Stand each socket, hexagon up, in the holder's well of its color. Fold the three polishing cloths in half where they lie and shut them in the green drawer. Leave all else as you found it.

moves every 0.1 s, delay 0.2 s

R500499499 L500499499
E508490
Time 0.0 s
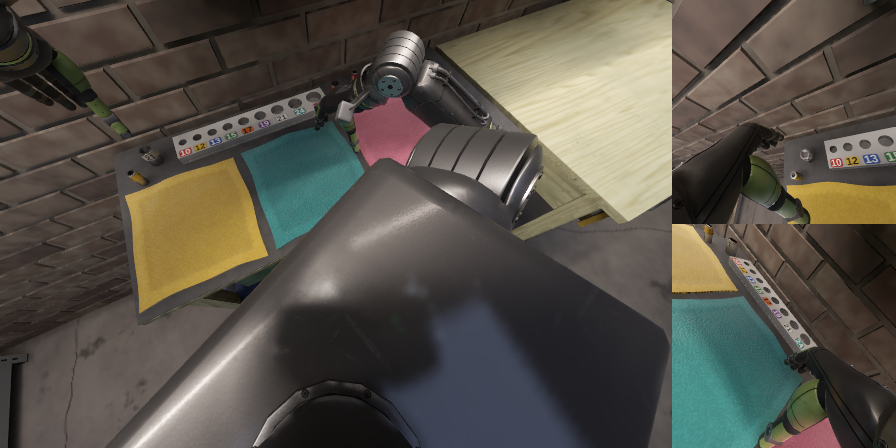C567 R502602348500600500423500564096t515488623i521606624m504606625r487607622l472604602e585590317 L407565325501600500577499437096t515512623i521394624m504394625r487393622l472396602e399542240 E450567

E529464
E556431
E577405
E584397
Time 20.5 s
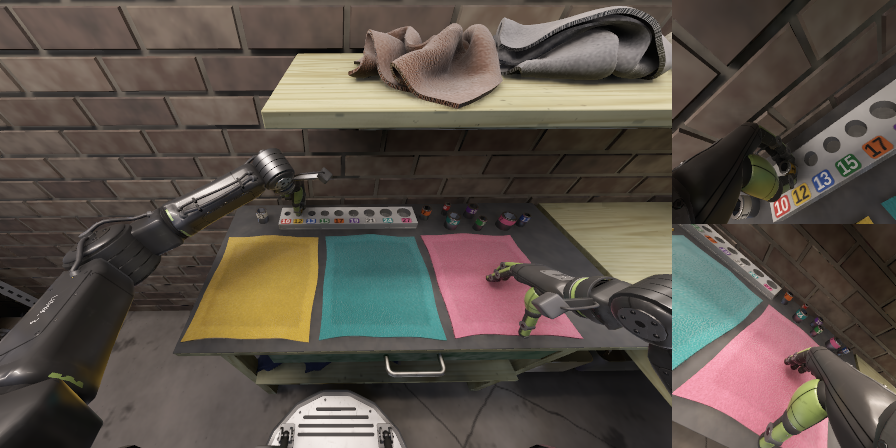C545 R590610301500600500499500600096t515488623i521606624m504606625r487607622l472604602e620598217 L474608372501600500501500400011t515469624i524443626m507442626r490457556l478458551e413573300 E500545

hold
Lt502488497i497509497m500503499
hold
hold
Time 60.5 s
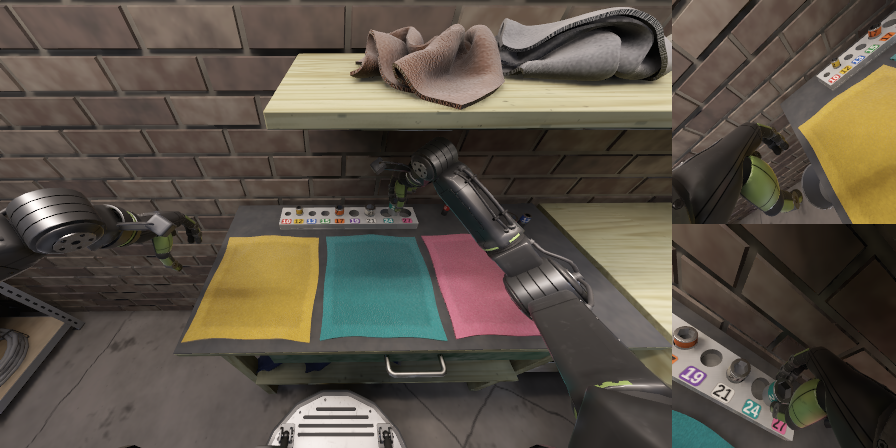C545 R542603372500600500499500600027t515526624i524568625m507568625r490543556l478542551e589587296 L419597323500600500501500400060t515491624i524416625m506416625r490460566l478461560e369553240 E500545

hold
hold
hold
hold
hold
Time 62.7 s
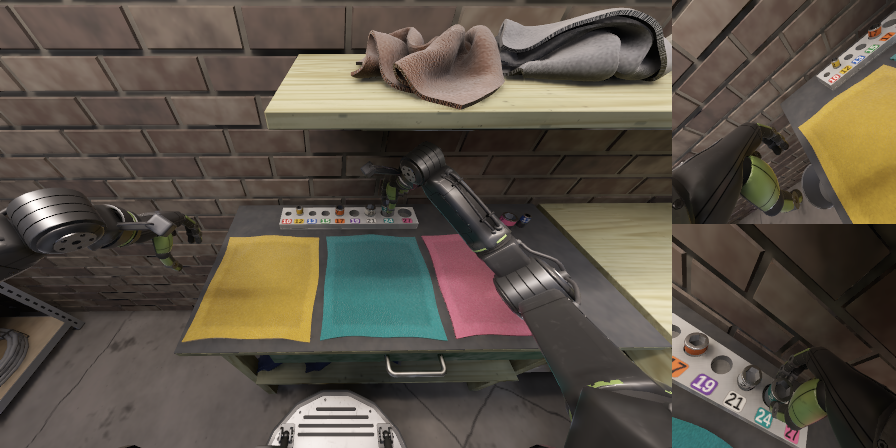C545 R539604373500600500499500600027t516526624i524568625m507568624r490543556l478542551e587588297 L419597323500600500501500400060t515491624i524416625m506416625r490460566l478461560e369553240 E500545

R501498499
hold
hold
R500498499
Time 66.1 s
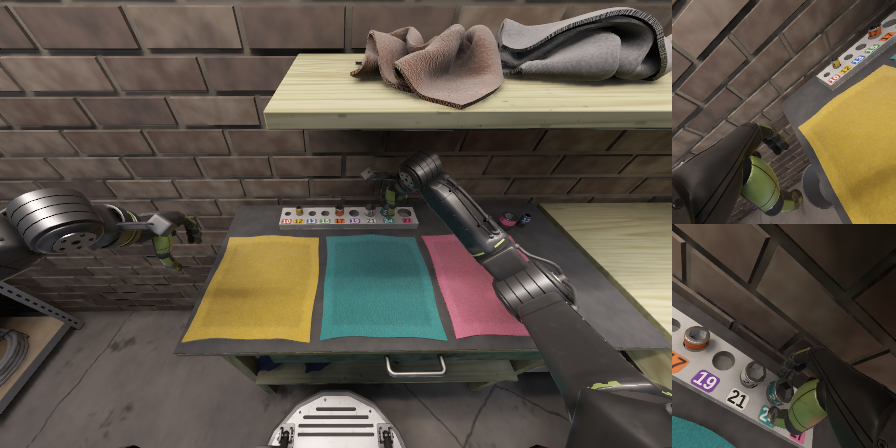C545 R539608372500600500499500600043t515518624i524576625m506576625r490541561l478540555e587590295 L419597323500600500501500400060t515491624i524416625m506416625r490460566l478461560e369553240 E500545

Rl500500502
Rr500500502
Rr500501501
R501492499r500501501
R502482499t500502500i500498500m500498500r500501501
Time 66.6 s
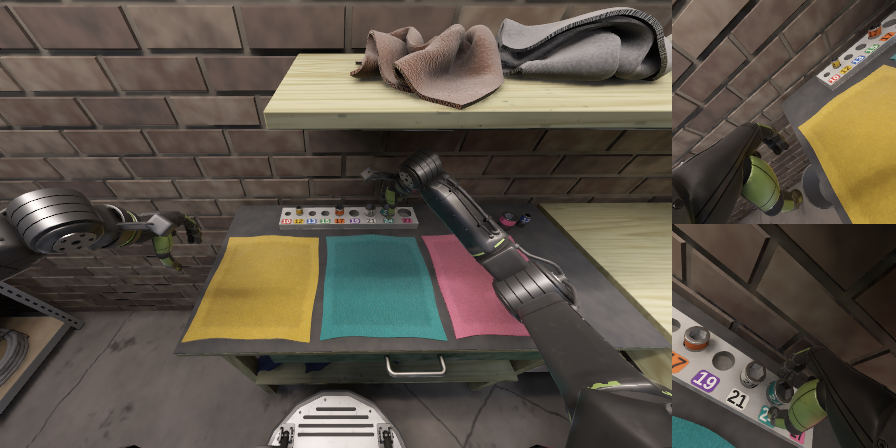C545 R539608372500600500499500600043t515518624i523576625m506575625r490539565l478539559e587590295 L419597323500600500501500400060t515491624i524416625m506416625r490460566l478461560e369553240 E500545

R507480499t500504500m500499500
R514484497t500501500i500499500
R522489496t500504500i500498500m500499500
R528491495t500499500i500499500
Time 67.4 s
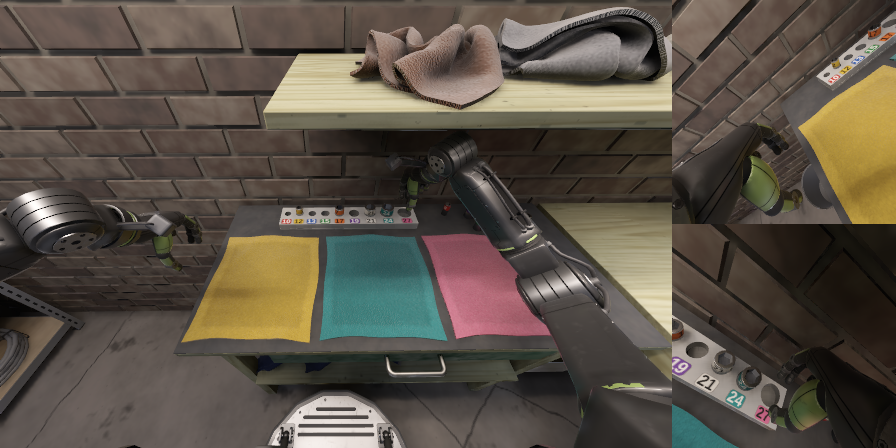C545 R552599371500600500499500600038t515520624i523573625m506573625r490540566l479539559e594587293 L419597323500600500501500400060t515491624i524416625m506416625r490460566l478461560e368553240 E500545

R537499492
R538499492
R538499492
R537499492
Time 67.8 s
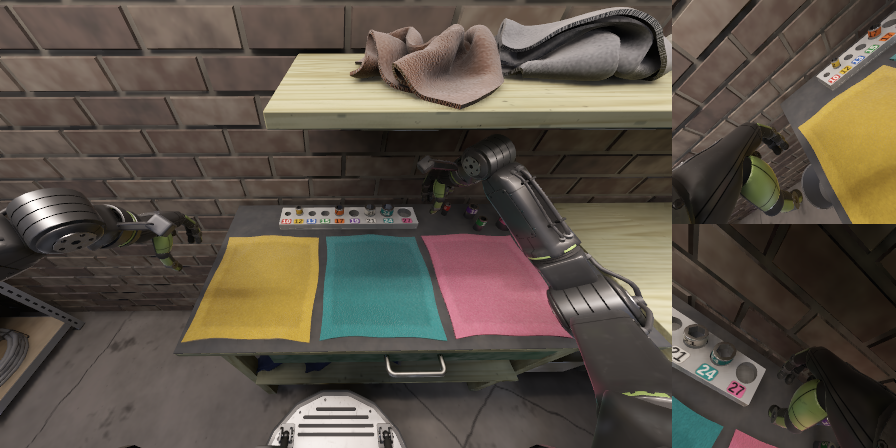C545 R568599368500600500499500600038t515520624i523573625m506573625r490540566l479539559e604586287 L419597323500600500501500400060t515491624i524416625m506416625r490460566l478461560e368553240 E500545

R536499492
R535499493
R533499493
R530499493
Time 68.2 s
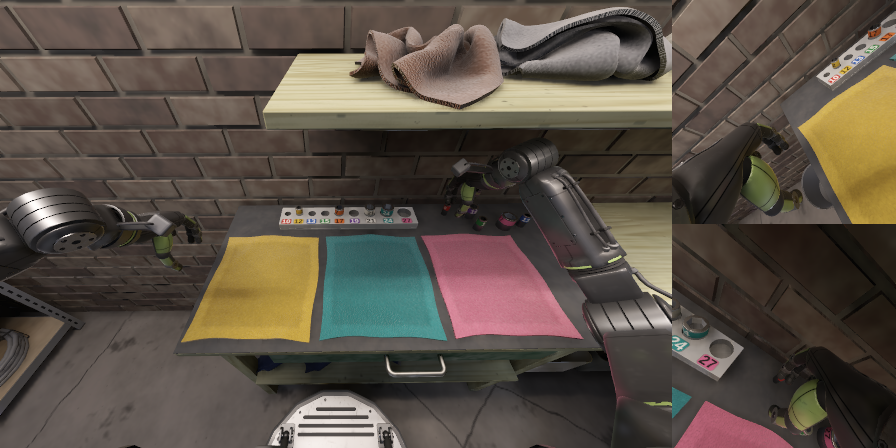C545 R586599365500600500499500600038t515520624i523573625m506573625r490540566l479539559e614585278 L419597323500600500501500400060t515491624i524416625m506416625r490460566l478461560e368553240 E500545

R528499495
R526501497e510494489
R524503499
R523504500
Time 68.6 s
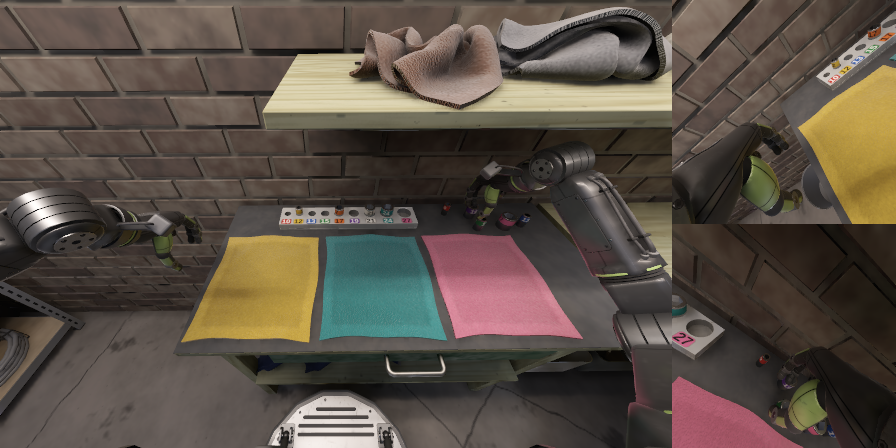C545 R598600363500600500499500600038t515520624i523573625m506573625r490540566l479539559e619582272 L419597323500600500501500400060t515491624i524416625m506416625r490460566l478461560e368553240 E500545

R516503501
hold
hold
hold
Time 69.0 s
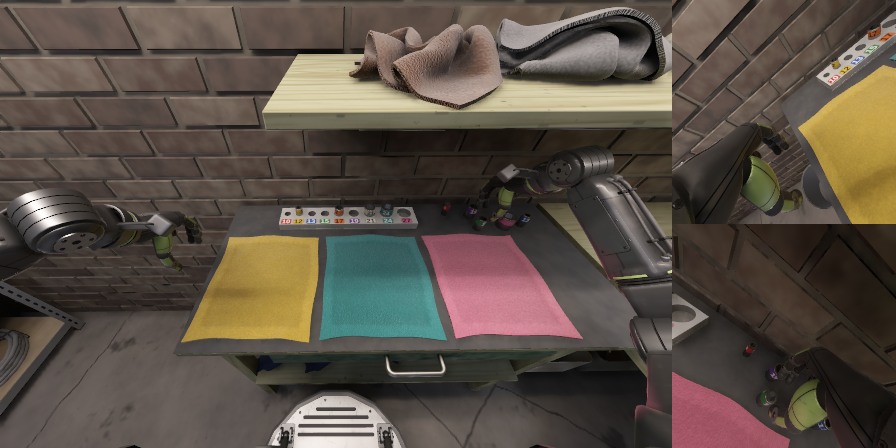C545 R605601363500600500499500600038t515520624i523573625m506573625r490540566l479539559e620582270 L419597323500600500501500400060t515491624i524416625m506416625r490460566l478461560e368553240 E500545

hold
hold
R499499499
hold
hold
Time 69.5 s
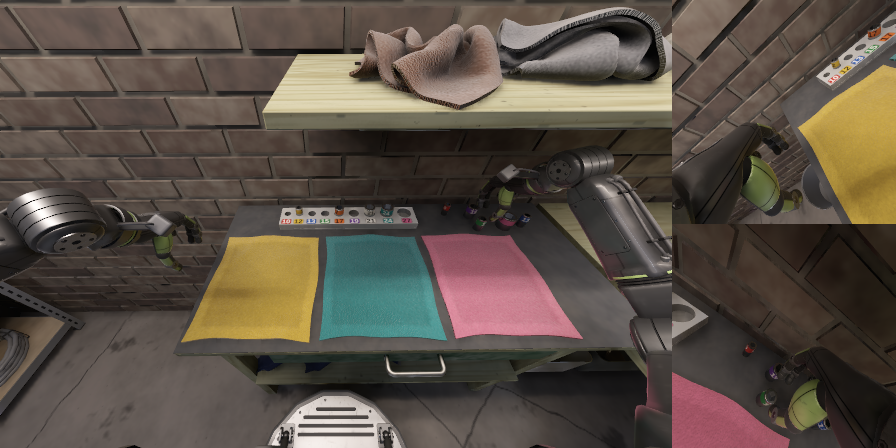C545 R605601363500600500499500600038t515520624i523573625m506573625r490540566l479539559e620582270 L419597323500600500501500400060t515491624i524416625m506416625r490460566l478461560e368553240 E500545

R499503499t500502500i500498500m500498500
R499506498t500504500m500499500
R499509497t501509498i500496499m500497499r500500498l500500499
R500510497t500503500i500499500m500499500r499500500l501500500
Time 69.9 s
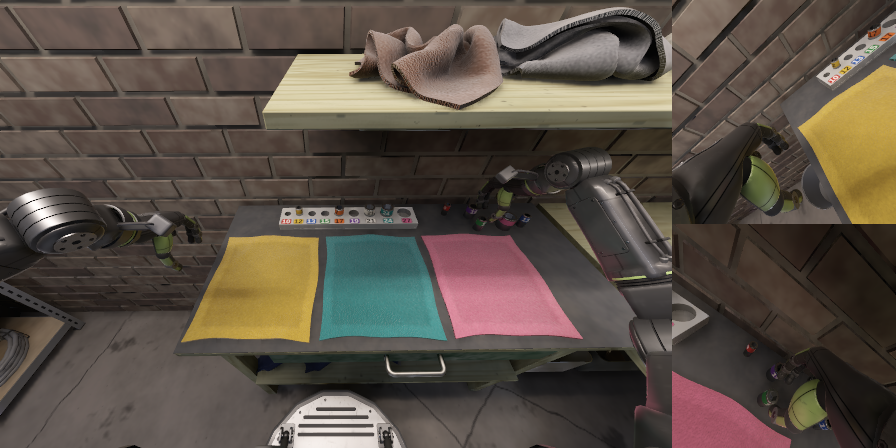C545 R604603363500600500499500600036t515521624i523572625m506572625r490540566l479539559e620582270 L419597323500600500501500400060t515491624i524416625m506416625r490460566l478461560e368553240 E500545

R500511498t500499500r500500501
R500510499m500500501r500500501l500500501
R500509499
R499507500
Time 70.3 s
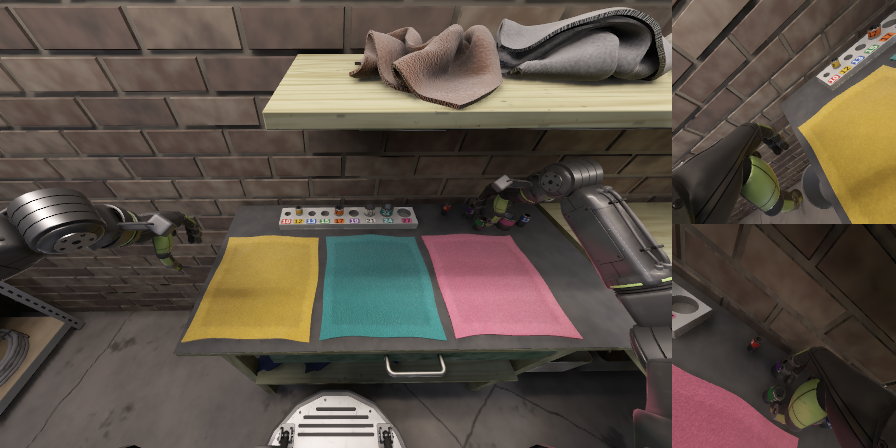C545 R604607363500600500499500600031t515525624i523571625m506571625r490540566l479539559e620584268 L419597323500600500501500400060t515491624i524416625m506416625r490460566l478461560e368553240 E500545

R499504500
hold
R500500499m500501500
hold
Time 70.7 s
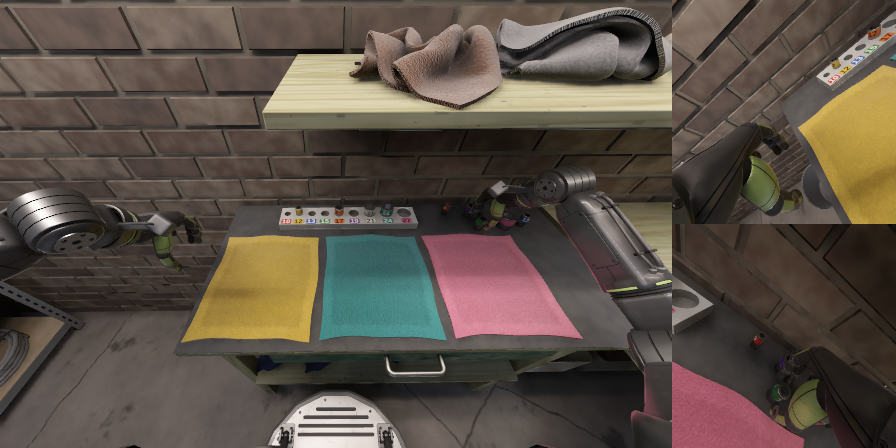C545 R604610363500600500499500600032t515523624i523571625m506570625r490540566l478539560e620585268 L419597323500600500501500400060t515491624i524416625m506416625r490460566l478461560e368553240 E500545

Rt500504500i500495500m500495500
Rm500495500
Rt500504500i500495500m500495500
Rt500504500i500495500m500495500
Ri500495500m500495500
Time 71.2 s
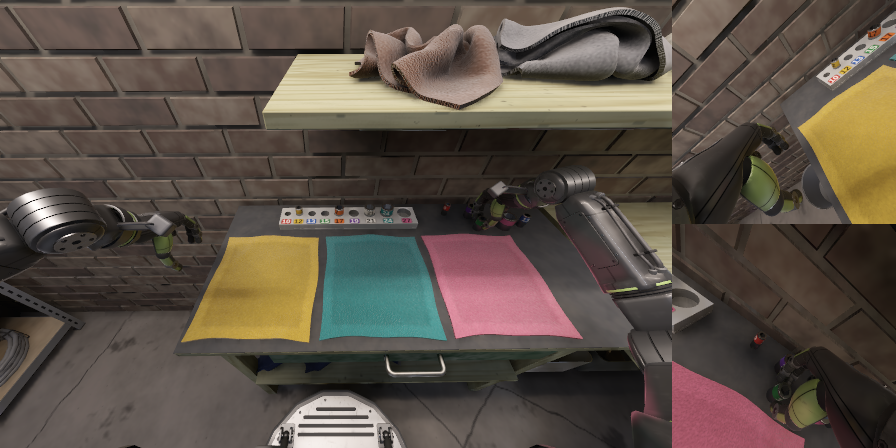C545 R604610362500600500499500600024t515527624i523566625m506566625r490540566l478539560e620585268 L419597323500600500501500400060t515491624i524416625m506416625r490460566l478461560e368553240 E500545

Rt500503500i500495500m500495500
Rt500499500i500495500m500501500
Rt500505499i500498499m500498499r500500499l501500499
Rt501513496i499496498m500495497r500500497l501500497
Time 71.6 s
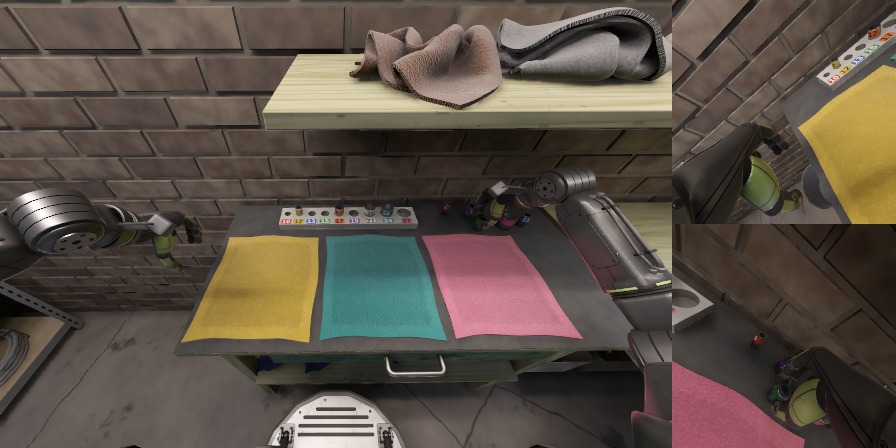C545 R604610363500600500499500600019t515528624i524561626m506562626r490540566l478539560e620585268 L419597323500600500501500400060t515491624i524416625m506416625r490460566l478461560e368553240 E500545

hold
Rt501509498r500500497
Rt501509497i499495498r500500497l501500498
Rl501500498
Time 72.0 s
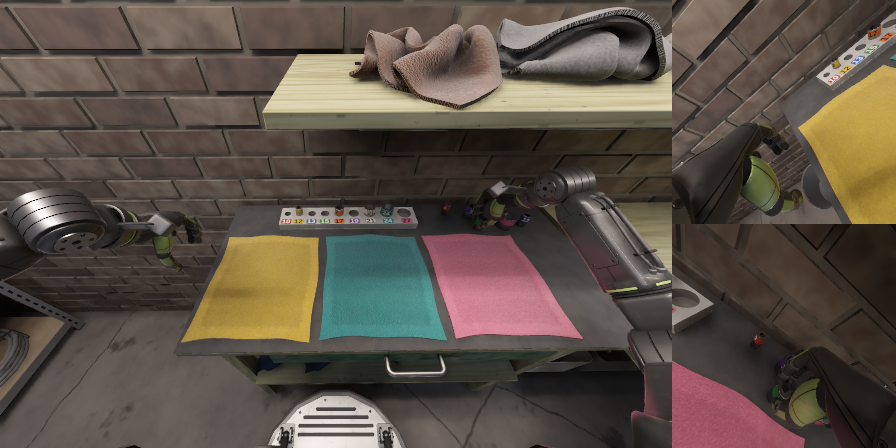C545 R604610362500600500499500600016t516531624i523561625m506562625r490540563l479539557e620585268 L419597323500600500501500400060t515491624i524416625m506416625r490460566l478461560e368553240 E500545

Rt500511497m500495498r500500497l500500498
Rr500500497l500500498
Rl500500498
Rt500511497m500494498r500501497l500501498
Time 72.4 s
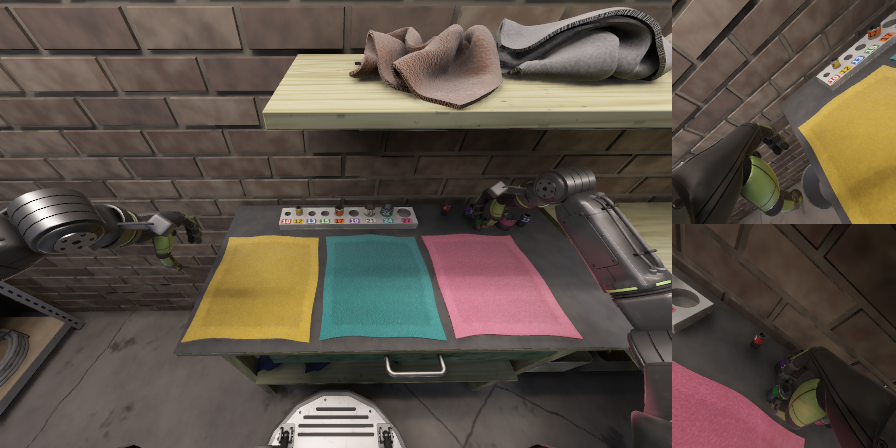C545 R604611362500600500499500600016t516531623i523561625m506562625r490540560l479540555e620585268 L419597323500600500501500400060t515491624i524416625m506416625r490460566l478461560e368553240 E500545

R500497499t500512497i499494499l500501498
R500490499
R499483499r499501499l500501499
R498480498t500512496m499493497l500501499
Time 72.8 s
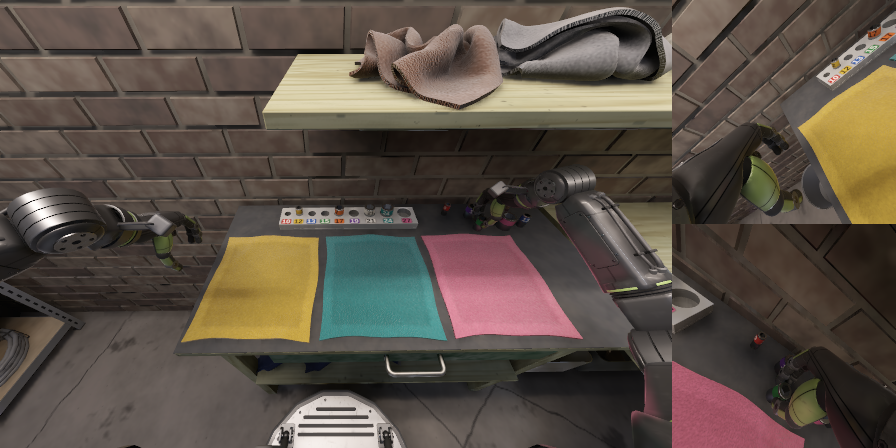C545 R604610362500600500499500600016t516531624i523561625m506562625r490541557l479540552e620585267 L419597323500600500501500400060t515491624i524416625m506416625r490460566l478461560e368553240 E500545

R496481498t500513496i499493497r500501499
R489487499t501514496m500492497r500502499
R481494499m500492497
R478498499
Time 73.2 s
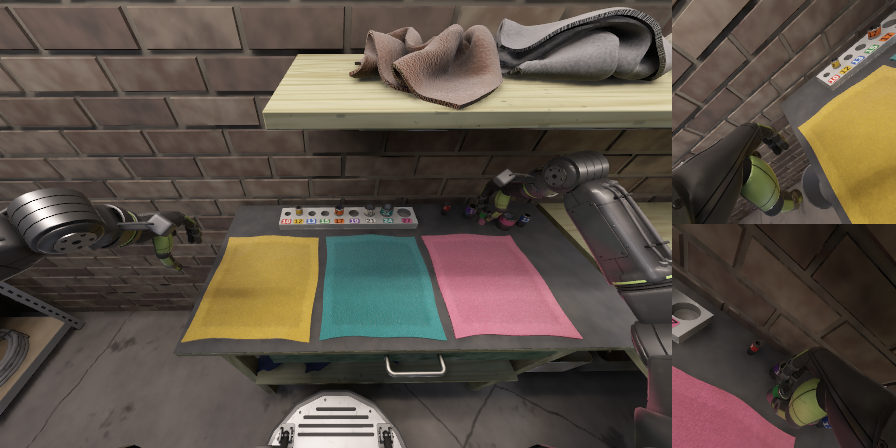C545 R603602362500600500499500600015t515531624i523561625m506562625r490542556l478541551e620583269 L419597323500600500501500400060t515491624i524416625m506416625r490460566l478461560e368553240 E500545

R477499500
R477498500
R476497499
R475498499
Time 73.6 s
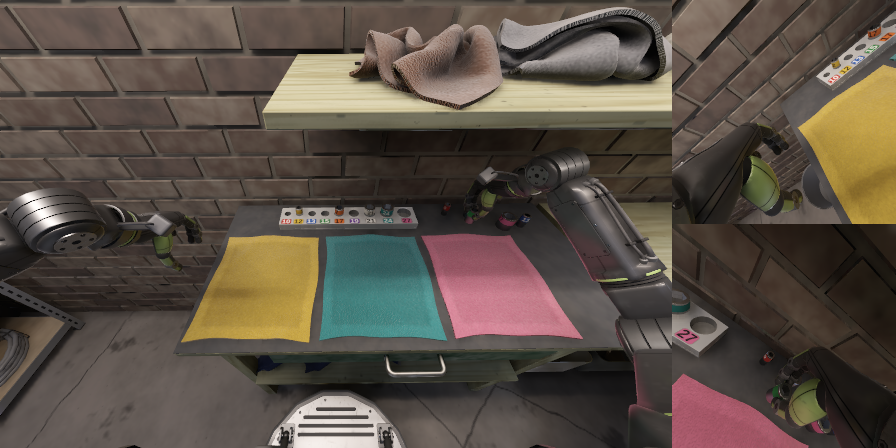C545 R592602362500600500499500600015t516531624i524561625m506562625r490543556l478542551e617584273 L419597323500600500501500400060t515491624i524416625m506416625r490460566l478461560e368553240 E500545

R474498499
R473498499
R472498500
R472498500
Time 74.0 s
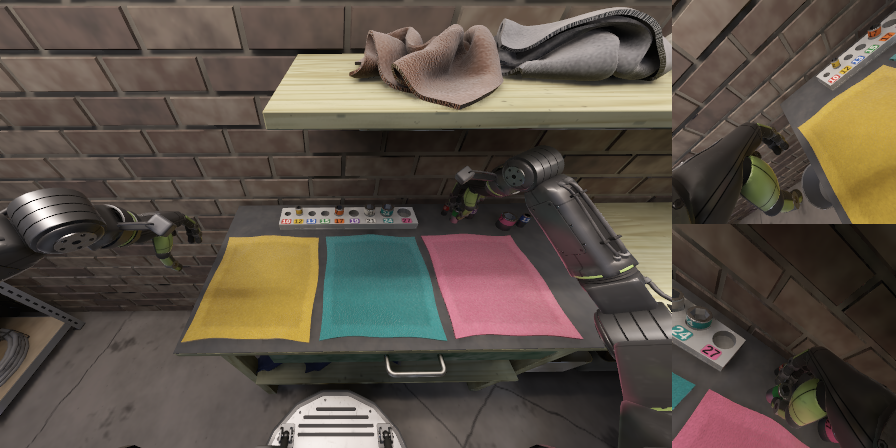C545 R582601362500600500499500600015t516531624i524561625m506562625r490543556l478542551e614586276 L419597323500600500501500400060t515491624i524416625m506416625r490460566l478461560e368553240 E500545

R471498499
R470498499
R470497499
R469497499
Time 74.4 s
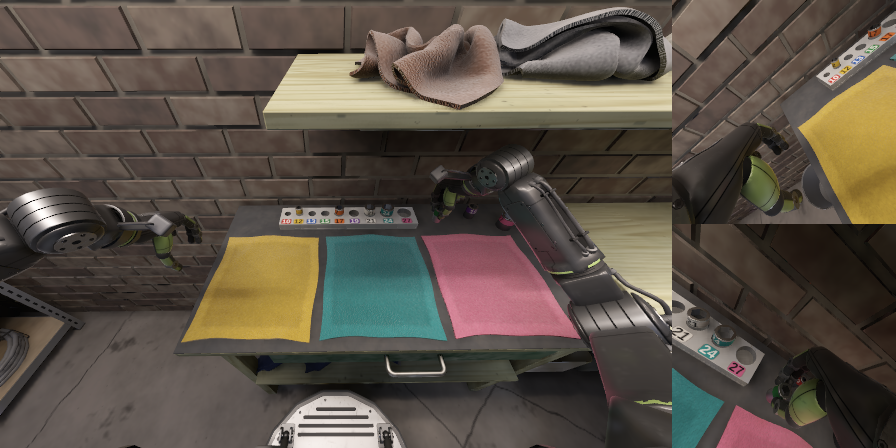C545 R569601362500600500500500600015t516531624i524561625m506562625r490543556l478542551e609588281 L419597323500600500501500400060t515491624i524416625m506416625r490460566l478461560e368553240 E500545

R469498499t500514495i499494498
R468498500
R468498500
R469498500
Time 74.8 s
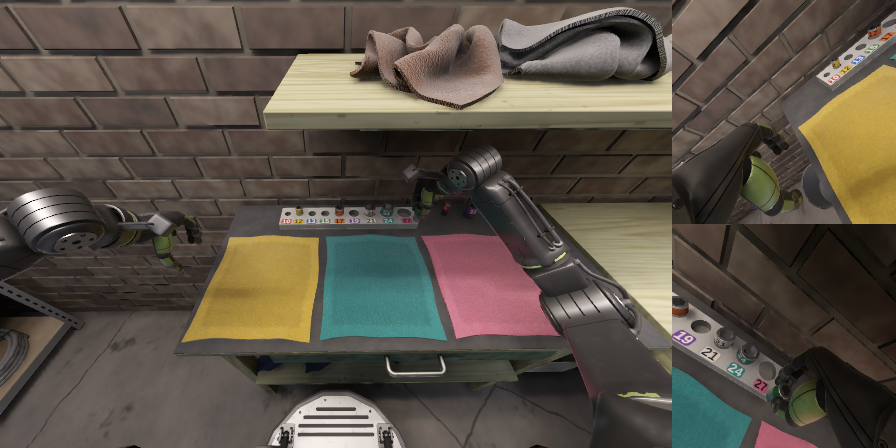C545 R555600362500600500499500600015t516531624i524561625m506562625r490543556l478542551e602589287 L419597323500600500501500400060t515491624i524416625m506416625r490460566l478461560e368553240 E500545

R469499499
R468499499
R468498500e480498512
R469499500e480497512
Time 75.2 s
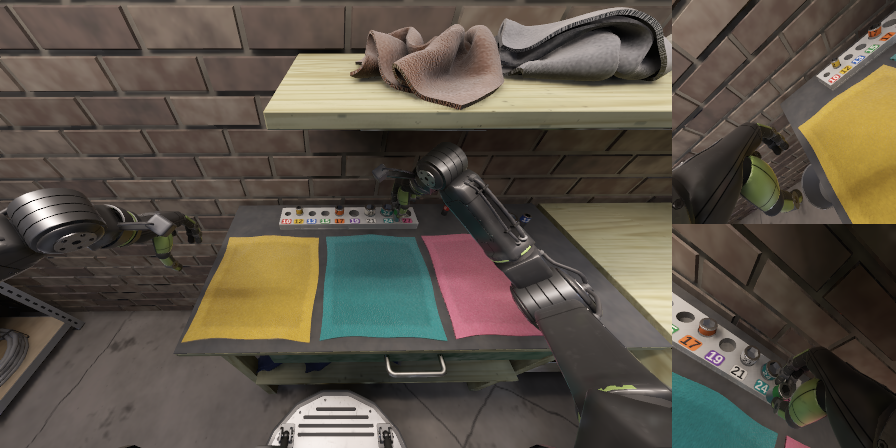C545 R541600362500600500499500600015t516531623i524561625m506562625r490543556l478542551e593590292 L419597323500600500501500400060t515491624i524416625m506416625r490460566l478461560e369553240 E500545

R470499499
R471499499
R472498500
R472498500
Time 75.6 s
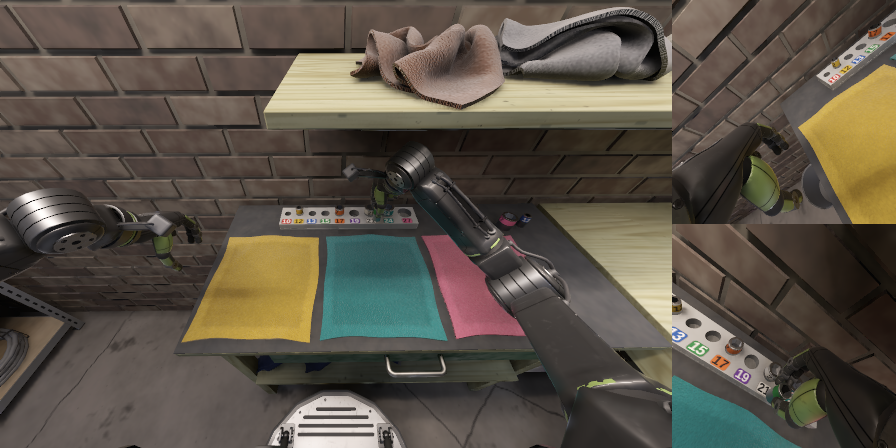C545 R527600362500600500499500600015t516531623i524561625m506562625r490543556l478542551e584589297 L419597323500600500501500400060t515491624i524416625m506416625r490460566l478461560e369553240 E500545

R473499500
R473499499
R474499499e484491508
R476498499e489486509
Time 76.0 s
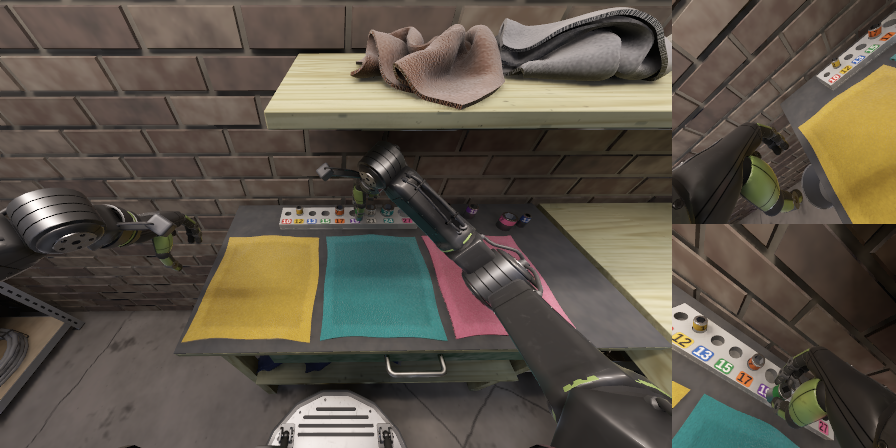C545 R513600362500600500499500600015t516531623i524561625m506562625r490543556l478542551e572588301 L419597323500600500501500400060t515491624i524416625m506416625r490460566l478461560e369553240 E500545

R477499500e490485508
R478499500e489487507
R479498501e486490506
R481500505t499514496
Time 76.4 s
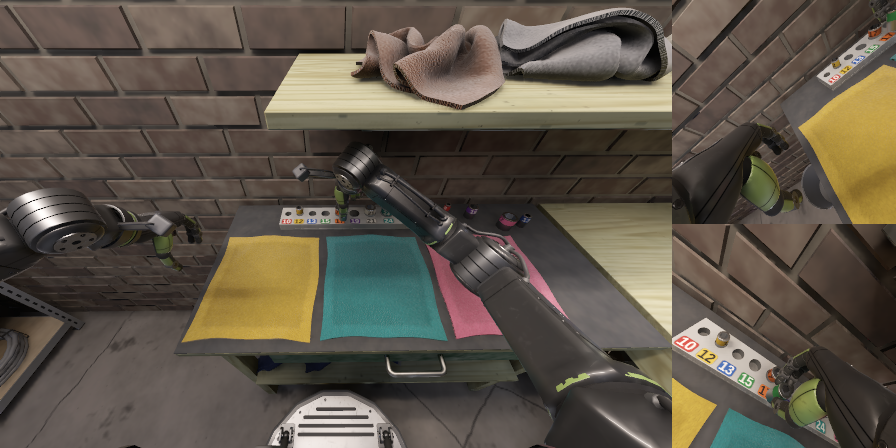C545 R504600362500600500499500600015t516531623i524561625m506562625r490543556l478542551e568584304 L419597323500600500501500400060t515491624i524416625m506416625r490460566l478461560e369553240 E500545

R484501510
R487502513
R489502514
R493504514
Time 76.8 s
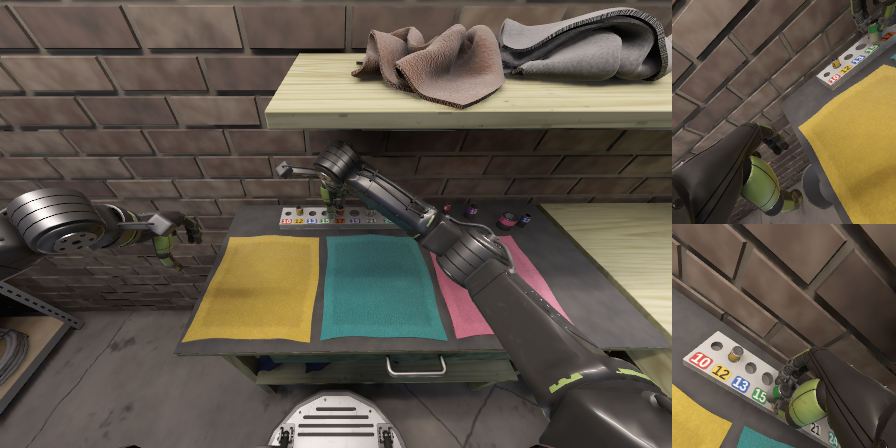C545 R495601366500600500499500600015t515531624i524561625m506562625r490543556l478542551e559580307 L420597323500600500501500400060t515491624i524416625m506416625r490460566l478461560e369553240 E500545

R498506514
R500503509
hold
R501498499
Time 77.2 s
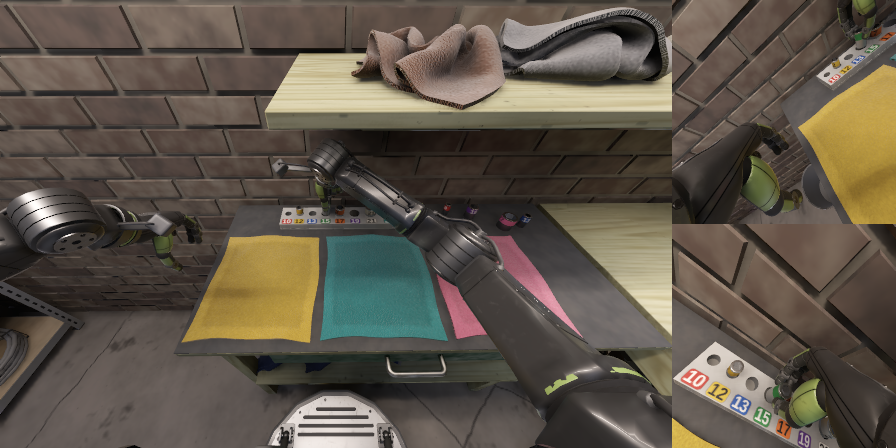C545 R493604372500600500499500600015t515531624i524561625m506562625r490543556l478542551e556579307 L420597323500600500501500400060t515491624i524416625m506416625r490460566l478461560e369553240 E500545

hold
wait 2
R502499499
hold
hold
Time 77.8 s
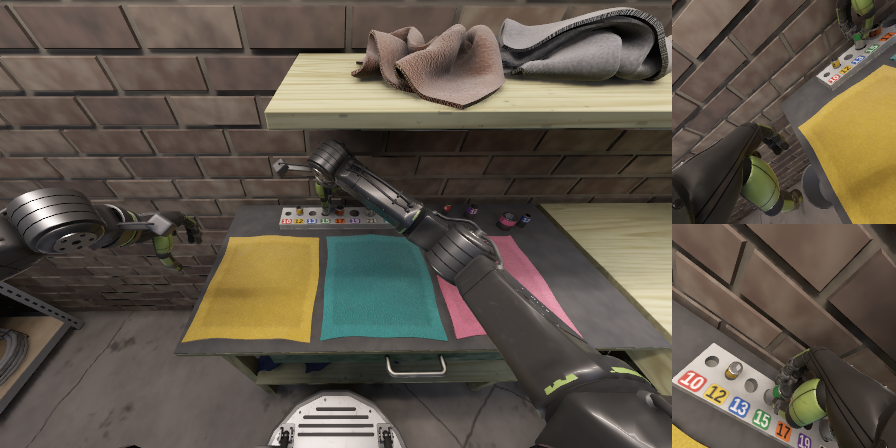C545 R493604372500600500499500600015t515531624i524561625m506562625r490543556l478542551e556579307 L420597323500600500501500400060t515491624i524416625m506416625r490460566l478461560e369553240 E500545

R501498499
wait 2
Rt501514496m500491496
R500498498
R499499498
hold
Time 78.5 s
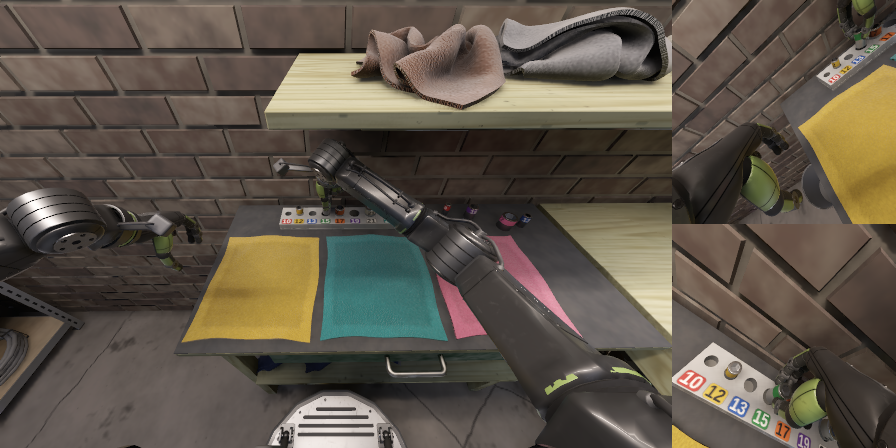C545 R493604372500600500499500600015t515531624i524561625m506562625r490543556l478542551e556579307 L420597323500600500501500400060t515491624i524416625m506416625r490460566l478461560e369553240 E500545

R501501499
R501503499
R501504499
R501504499
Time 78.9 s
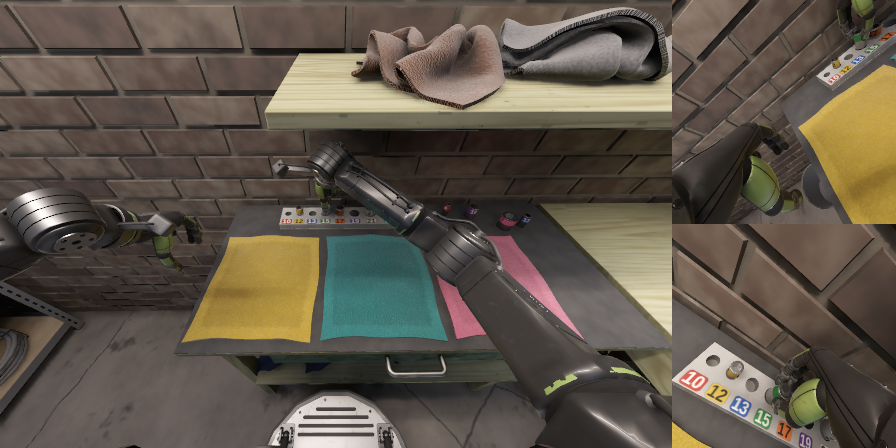C545 R493604372500600500499500600015t515531624i524561625m506562625r490543556l478542551e556579307 L420597323500600500501500400060t515491624i524416625m506416625r490460566l478461560e369553240 E500545

R501504499
R501504499
R501504499
R501504499
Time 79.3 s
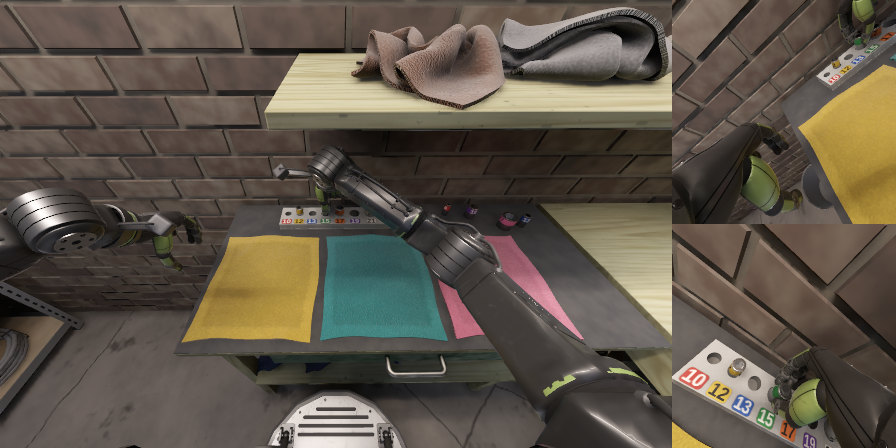C545 R493607372500600500499500600015t515531624i524561625m506562625r490543556l478542551e556580306 L420597323500600500501500400060t515491624i524416625m506416625r490460566l478461560e369553240 E500545

R501504499
R501504499
R502504499
R501498499
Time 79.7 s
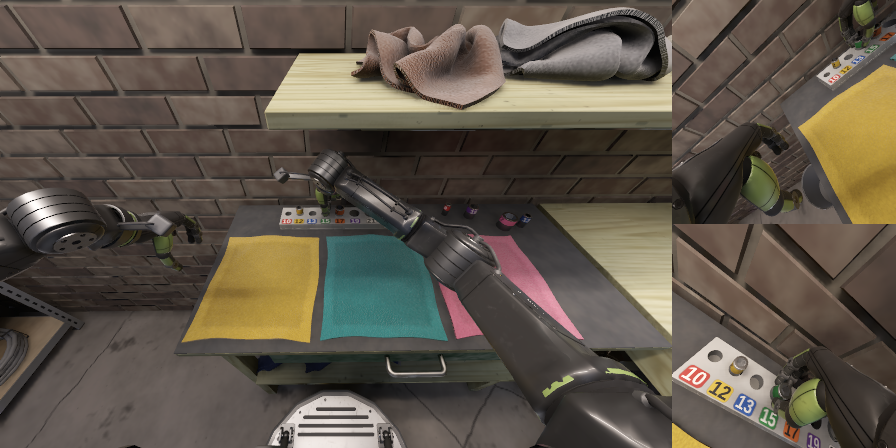C545 R493609372500600501499499600015t515531624i524560625m506561625r490543556l478542551e556581306 L420597323500600500501500400060t515491624i524416625m506416625r490460566l478461560e369553240 E500545

hold
R501499500
R501499499
hold
